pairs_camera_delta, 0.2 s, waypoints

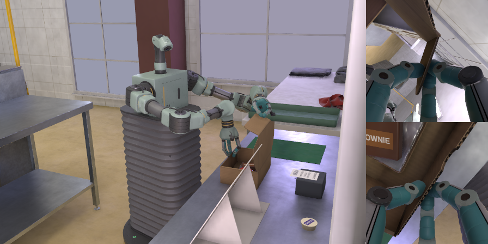R 244 164 1926, 15 95 26, -89 2 46, 0, tips 0 -10 146, 5 3 146, -5 3 146. L 381 -28 1849, -10 53 -84, 92 -27 -28, 0, tips 0 7 146, 4 -9 145, -7 -1 146. Base. Camera 846, -3 -95 -32

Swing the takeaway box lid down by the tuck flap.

R: position x=+0 y=+0 z=+0 rotation rx=-0.1 ry=+0.1 rz=-0.2 grip=+32 thumb thumb_x=+0 thumb_y=+25 thumb_z=-17 index index_x=-30 index_y=-18 index_z=-29 middle middle_x=+30 middle_y=-18 middle_z=-28 | L: position x=+2 y=+15 z=+5 rotation rx=-0.2 ry=+5.7 rz=-9.0 grip=+9 thumb thumb_x=+0 thumb_y=-16 thumb_z=-9 index index_x=-14 index_y=+16 index_z=-13 middle middle_x=+21 middle_y=+9 middle_z=-15 | base forward=+0 left=+0 turn_left=+0.0
